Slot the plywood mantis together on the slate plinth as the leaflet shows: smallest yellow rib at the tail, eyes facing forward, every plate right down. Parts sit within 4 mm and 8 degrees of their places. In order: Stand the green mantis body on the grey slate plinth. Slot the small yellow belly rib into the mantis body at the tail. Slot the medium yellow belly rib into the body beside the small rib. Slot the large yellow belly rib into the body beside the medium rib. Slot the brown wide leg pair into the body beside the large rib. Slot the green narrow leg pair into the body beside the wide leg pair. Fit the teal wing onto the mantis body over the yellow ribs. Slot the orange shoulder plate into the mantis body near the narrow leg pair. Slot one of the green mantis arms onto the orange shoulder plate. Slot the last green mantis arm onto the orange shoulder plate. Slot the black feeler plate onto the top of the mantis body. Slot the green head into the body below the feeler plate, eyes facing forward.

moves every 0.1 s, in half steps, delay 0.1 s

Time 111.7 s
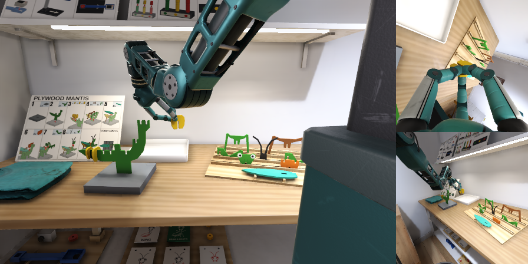C514 R476527421561572533577437493001t500493651i506503652m488507653e496499355

R421486468497460500500
R421488465499460501500
R421494462500460500500
R419498458500460500500
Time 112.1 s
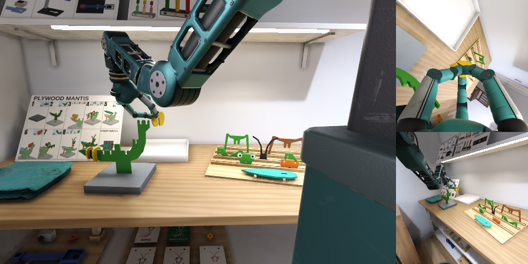C514 R459524415549572549576437516001t500493651i506503652m488507653e490498350

R420504454500460500500
R420508451500460500500
R423514448500460500500
R424520444500460500500
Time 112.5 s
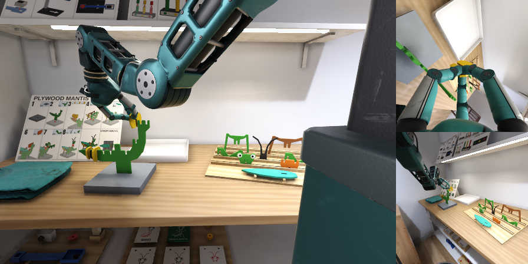C514 R442524406534571561568436537001t500493651i506503652m488507653e485498344

R427532441499462501500
R438542449499468501500
R455548461501476501500
R475546477501484501500
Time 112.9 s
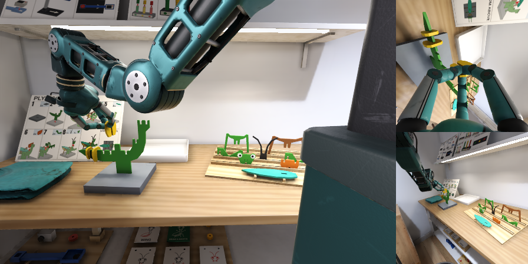C514 R427530395516572568556436553001t500493651i506503652m488507653e483500337

R490538488
R496524496499496501500
hold
hold
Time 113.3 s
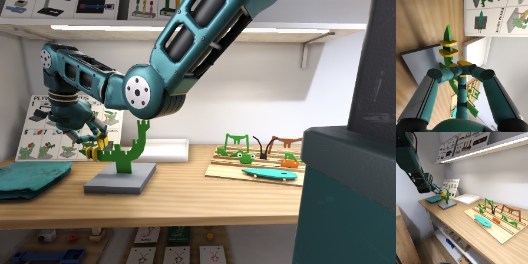C514 R423538392511571569552436557001t500493651i506503652m488507653e484502335

hold
R501500499
R501502499
R501504499499498501500
R501504499
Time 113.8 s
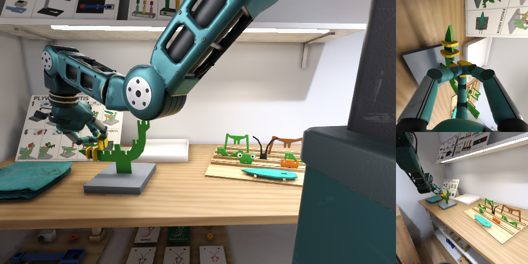C514 R423539391511571569552437558001t500493651i506503652m488507653e484502335

R501508499
R500514500
R500518500
R500518500
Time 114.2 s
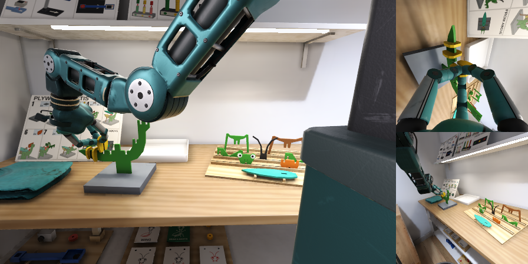C514 R423541391510572569552437558001t500493651i506503652m488507653e485503334

R500514500
R500510500
R500508500
R501508499
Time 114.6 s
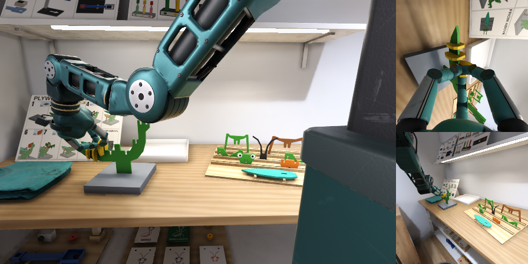C514 R423543391510572569552437558001t500493651i506503652m488507653e485503334

R501510499
R500510500
R500508500
R500508500
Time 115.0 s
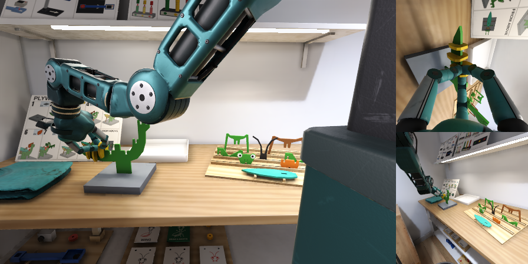C514 R423545391510572569552437558001t500493651i506503652m488507653e486503334

R500508500
R500508500
R500508500
R500510500
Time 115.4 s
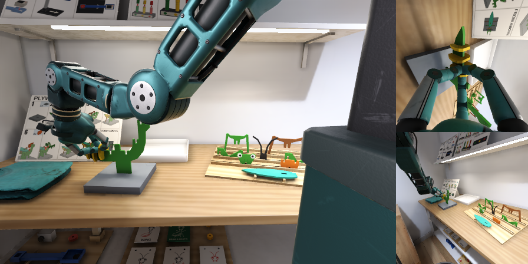C514 R423547391510572569552437558001t500493651i506503652m488507653e486504334

R500508500
R500508500
R500508500
R500508500
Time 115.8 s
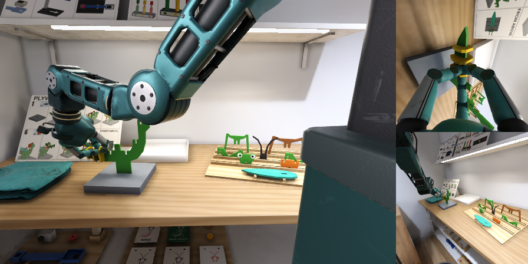C514 R423549391510572569552437558001t500493651i506503652m488507653e486504334

R500508500
R501508499
hold
R500502500
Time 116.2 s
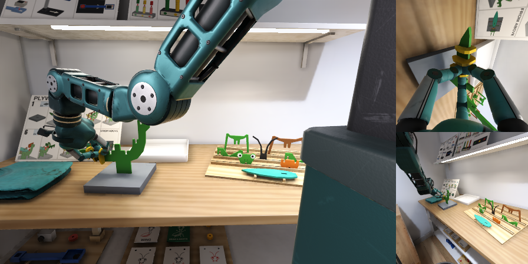C514 R423551391510572569552437558001t500493651i506503652m488507653e486504334

hold
R501500501
Ri481489486m523486484
Rt500508494i487493490m518490488
Rt500498499i499500497m506496496
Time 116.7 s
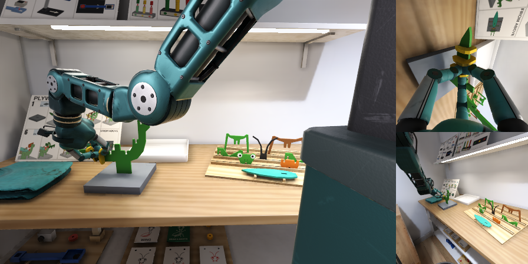C514 R423551391510572569552437558001t500493651i506503652m488507653e486504334

Rt500491501i508505501m498501499
Rt500490502i509505502m497502500
Rt500491502i509505502
Rt500496501m498501500
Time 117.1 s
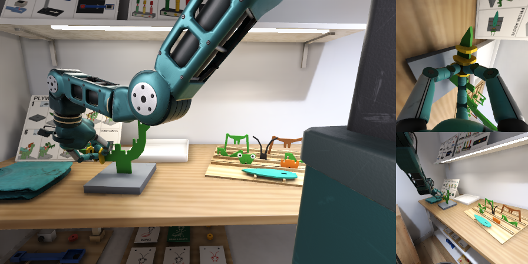C514 R423551391510572569552437558012t500485652i511507652m486508653e486504334

Rt500499500
Rt500501500
R504496496
R508490491i502501501
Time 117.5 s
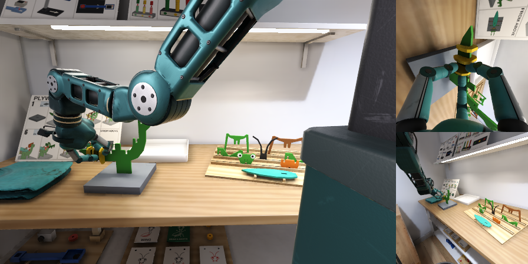C514 R423551391510572569552437558019t500482653i515509652m485509653e486504334

R515482484i501500501
R519474479t500497500i502501500m498501500
R520460478t500496500m497502500
R520444481500502500500
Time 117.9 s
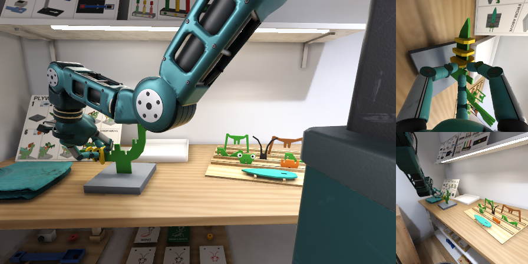C514 R426546388509572569552437558022t500481653i517510653m484509653e489507332

R526424489500504500500
R533410500500508500500
R540412515500514500500
R546426529499518501500
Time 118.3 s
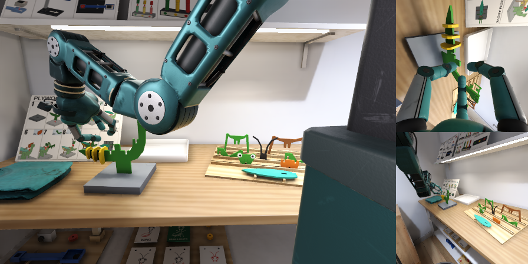C514 R432530386511572568554438557026t500478653i518510653m482511653e489507331

R546442545502520507500
R545450560505522513500
R555460573505528515500
R570472578503532514500
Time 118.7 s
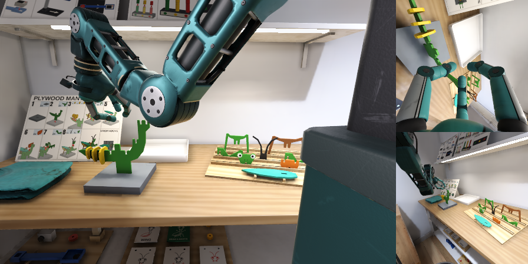C514 R442518396516572567566441547026t500478653i518510653m482511653e490506337

R581486577500532508500
R586496571499532504500
R592504566497532503500
R596512561496532502500
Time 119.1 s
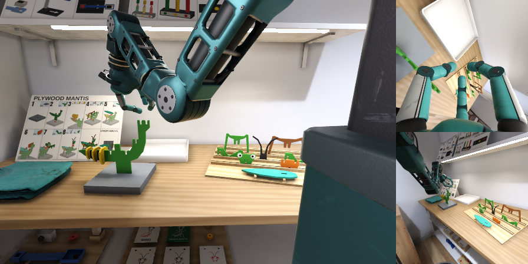C514 R459516411527574562578446531026t500478653i518510653m482511653e495505345

R599516558494532500500
R598518553493532499500
R601520547493530499500
R604522544491530498500
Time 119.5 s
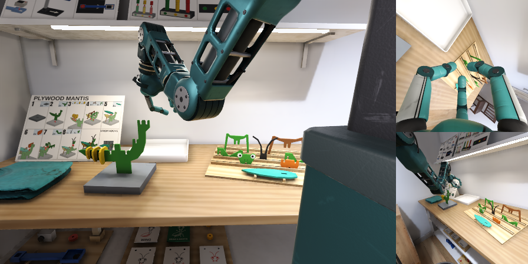C514 R480519422539576551584447515026t500478653i518510653m482511653e503506352

R604524541490530499500
R605524540489532498500
R604524541492532500500
R601522547494532503500
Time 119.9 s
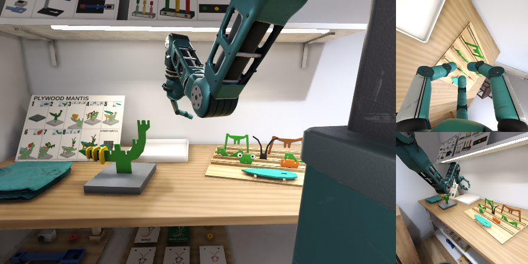C514 R502524430550579535585447500026t500478653i518510653m482511653e512505358

R600520548499530504500
R602520548499530504500
R604520544499530504500
R606520541499530504500
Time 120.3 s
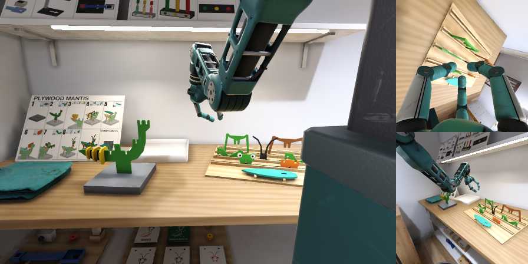C514 R523529439554581522584449482026t500478653i518510653m482511653e521503365

R608520537500530506500
R607522531502530504500
R610522525502530504500
R610524520500528503500
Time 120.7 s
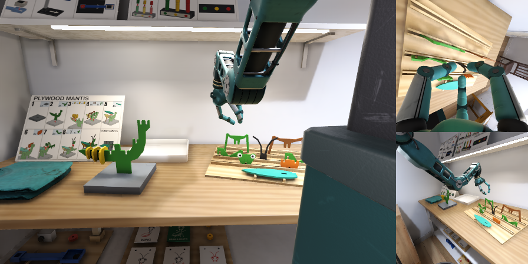C514 R546534446554583510580452464026t500478653i518510653m482511653e531499371

R611524515500528506500
R612526508500528506500
R612526503502528504500
R607528496502526504500
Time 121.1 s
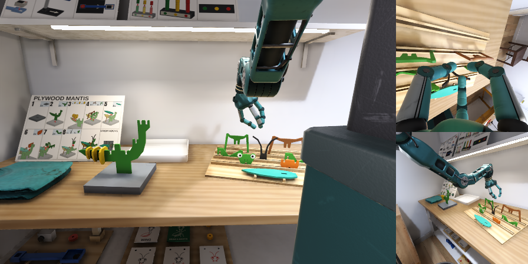C514 R569539448552585498572454448026t500478653i518510653m482511653e543495375

R596530490502524504500
R583530490500520503500
R559530489501514501500
R538526491503508500500
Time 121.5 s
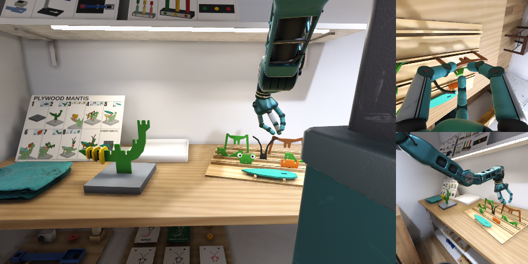C514 R588545446549587490564456437026t500478653i518510653m482511653e554491376

R517518496
hold
R499500501500500500500
R499498499
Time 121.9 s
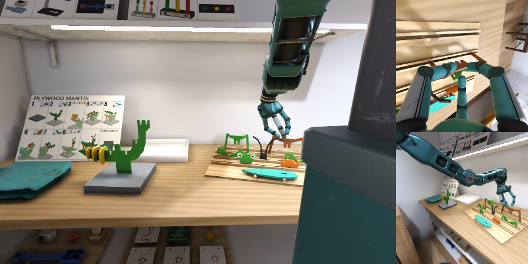C514 R591548445549587490563457435026t500478653i518510653m482511653e556490376

hold
hold
R497502500
R494504503
R497510503
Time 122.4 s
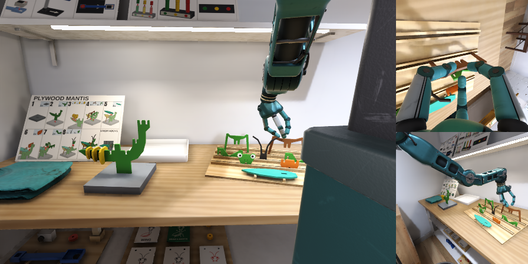C514 R591548445549587489563457435026t500478653i518510653m482511653e556490376

R503516500
R507520498
R506520497
R503514500
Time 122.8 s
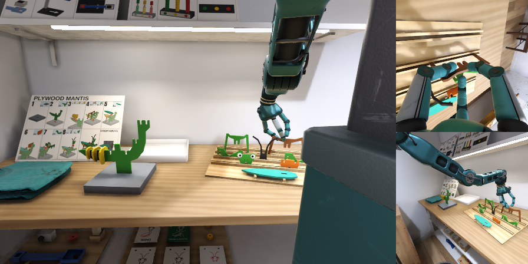C514 R591551445549587489562457435026t500478653i518510653m482511653e556490376

R503510500
R501504501
hold
hold
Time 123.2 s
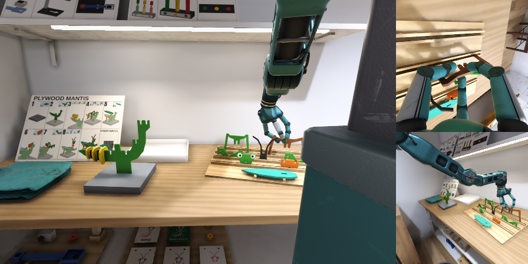C514 R592554445549587489562457435026t500478653i518510653m482511653e557489376

Rt500503500i497499500m503498500
Rt500505500i496497500m505497500
Rt500505500
Rt500505500i495497500m505497500
Rt500505500i495497500m505497500
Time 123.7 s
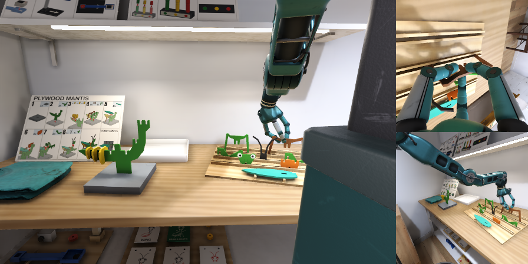C514 R592554445549587489563457435016t500483653i514508653m486508653e557489376

Rt500505500i495497500m505497500
Rt500505500i495497500m501499500
Rt500501499i494497499
Ri494496499
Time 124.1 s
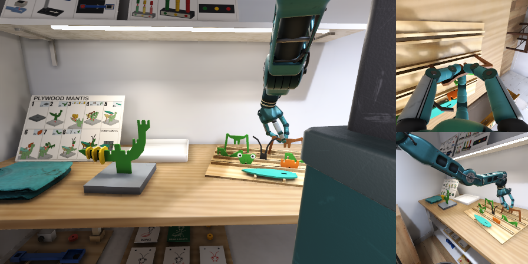C514 R592553445549587489563457435008t500489653i510506654m488507654e557489376

Rt500505498i495497497m508495496
Rt500511495i487493491m516491491
Rt500516492i481489485m523487485
Rt500515492i480488485m525486483
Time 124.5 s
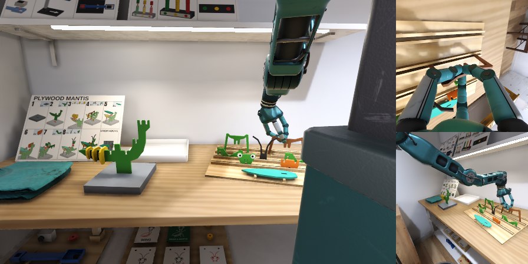C514 R592554445549587489563457435003t500492651i506504652m488507653e557489376

R500492500
R500484500m525486483
R500472500t500514492m524486484
R500464497
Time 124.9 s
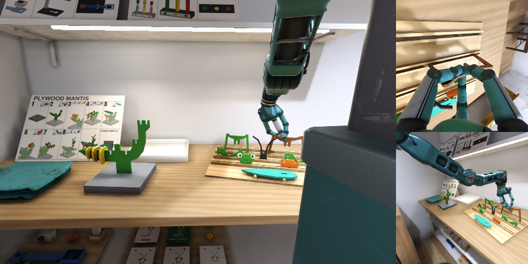C514 R592552445549587489563457435001t500493651i506503651m488507653e557490376

R500452489
R498446479501502499500
R486448476503504500500
R469456477503500500500
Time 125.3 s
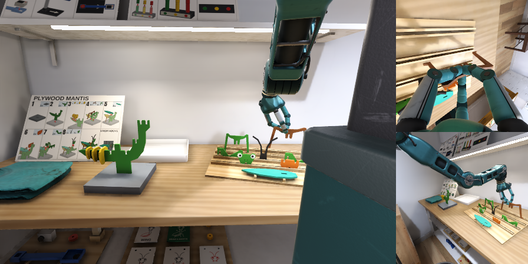C514 R592542442549587490562458434001t500493651i506503651m488507653e556493374

R440462485501492501500
R415468495500482500500
R398472501500476500500
R390476502500472497500
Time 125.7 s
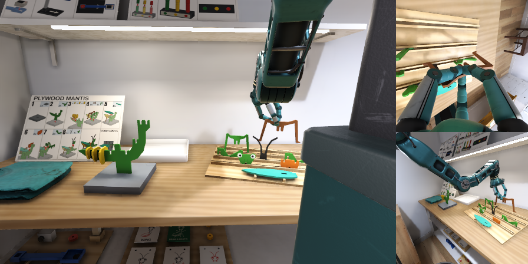C514 R578534440549587496568459439001t500493651i506503651m488507653e551498371

R387478499500470497500
R387480496499468499500
R388480492499468501500
R388480489499468501500
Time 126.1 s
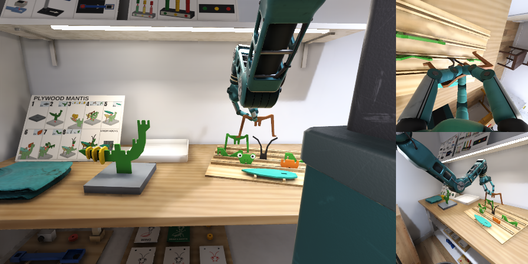C514 R555529440550586507579458455001t500493651i506503651m488507653e540501369

R388482483499468499500
R396484483499468499500
R432490489499480499500
hold
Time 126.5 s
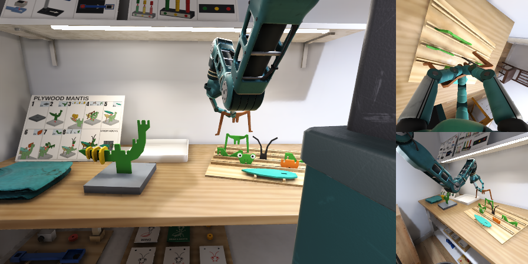C514 R533526438548586518587457474001t500493651i506503651m488507653e530503367

hold
hold
hold
R454494491500486500500
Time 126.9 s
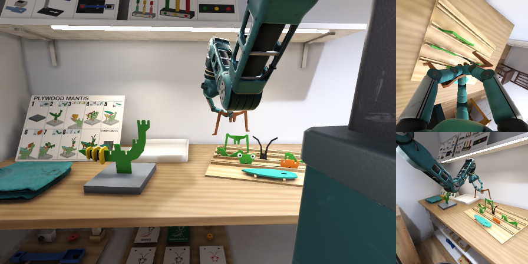C514 R532526437548586517587457475001t500493651i506503651m488507653e528502367

R409488481500472500500
R384484478503466500500
R387484481506466500500
R389484482507466501500
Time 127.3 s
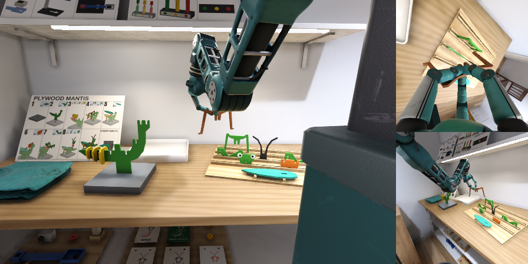C514 R514523435544586527590457491001t500493651i506503651m488507653e522503365

R392484479506468503500
R390486475503468503500
R391488470501468501500
R390488466501468501500
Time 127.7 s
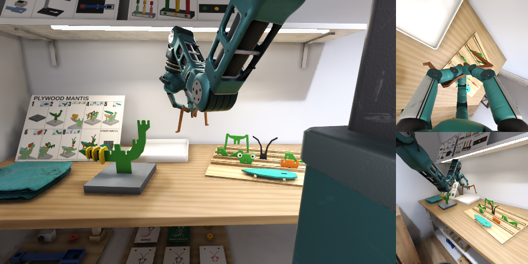C514 R491520430535585539590458510001t500493651i506503651m488507653e512502362

R392488463501468501500
R395492458501468501500
R399494453501468499500
R400494449500468497500
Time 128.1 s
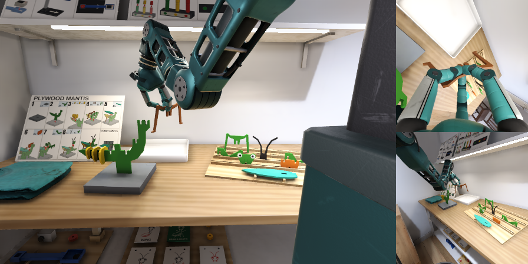C514 R468518423525584547585458530001t500493651i506503651m488507653e502501358

R401496445499468499500
R404500439497468497500
R408504434497468497500
R414510429497468494500
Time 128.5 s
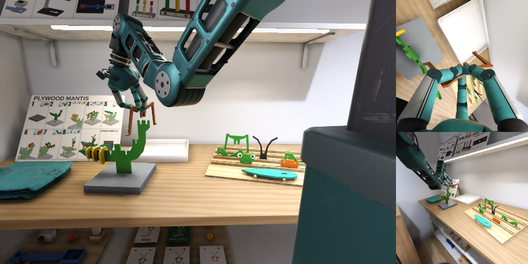C514 R448518411516584551575456549001t500493651i506503651m488507653e493498353

R422518425495468493500
R440530429493472490500
R459540438493476490500
R474550454494482492500
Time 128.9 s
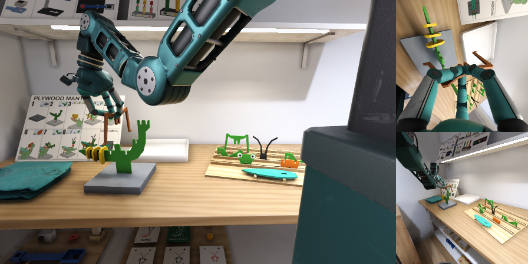C514 R433522397510586551560454565001t500493651i506503651m488507653e485497347

R485558469495488493500
R492562485
R495558493500498500500
R499548499
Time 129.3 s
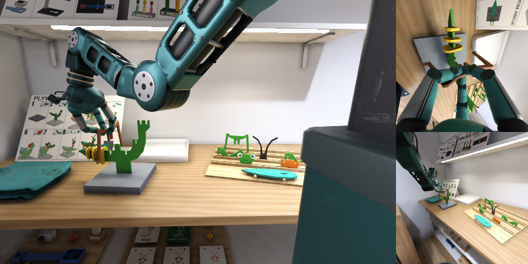C514 R429534391510586550554453570001t500493651i506503651m488507653e485499342

R501534499
R501516501
hold
hold
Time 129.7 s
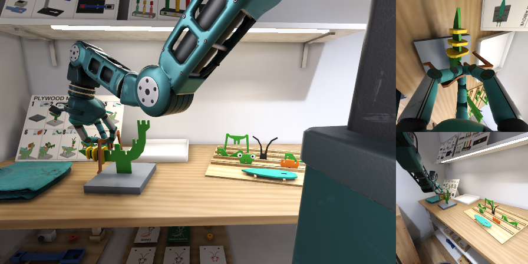C514 R429540391510586550554453570001t500493651i506503651m488507653e487502341

hold
R499502499500498500500
R499504499499498501500
R497504500497498500500
R497504500
R497508500
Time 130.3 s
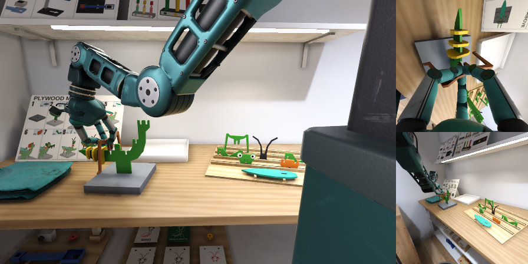C514 R429541391509587549553454571001t500493651i506503651m488507653e487502341

R500514500
R500518500
R500518500
R500514500
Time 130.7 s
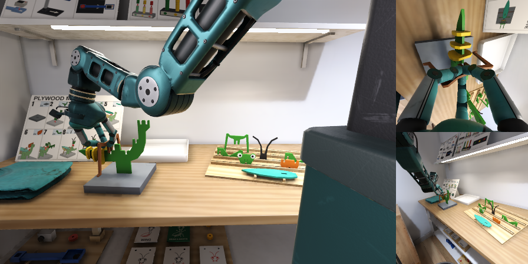C514 R429544391509587549553454572001t500493651i506503651m488507653e487502341

R500510500
R500508500
R500508500
R500510500
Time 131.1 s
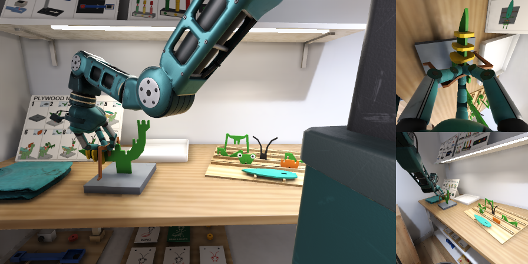C514 R429546391509587549553454572001t500493651i506503651m488507653e488502341

R500510500
R500508500
R500508500
R500510500
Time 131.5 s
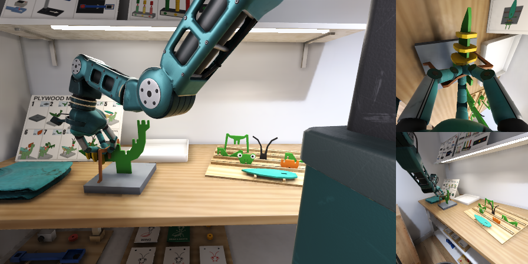C514 R429548391509587549553454572001t500493651i506503651m488507653e488502341

R500510500
hold
hold
hold
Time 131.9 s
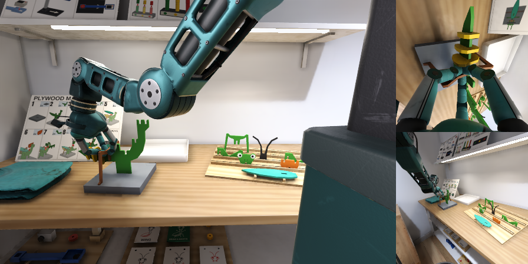C514 R429550391509587549553454572001t500493651i506503651m488507653e488503341

Rt500512493i483490488m522487486
Rt500503497i493496494m512493492
Rt500493501i505503500m501499498
Rt500490502i509505501m497502499
Rt500490502i510506501
Rt500493501i508505502m497502500
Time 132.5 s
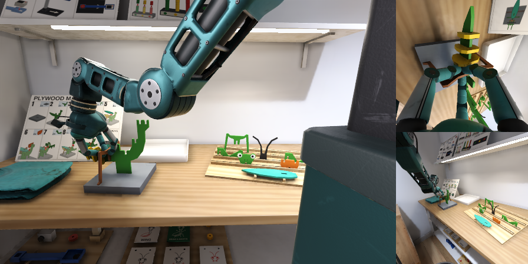C514 R429550391509587549553454572009t500487652i510506651m487508652e488503341

Rt500498500i503502501m499501500
Rt500501500
R501496499
R501488499i500500501
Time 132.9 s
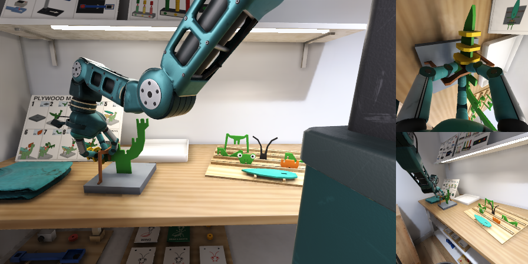C514 R429550391509587549553454572019t500482652i515509652m485509652e488503341

R504478496
R505468494
R507456495t500496500i503502499m497502500
R508442500500502500500
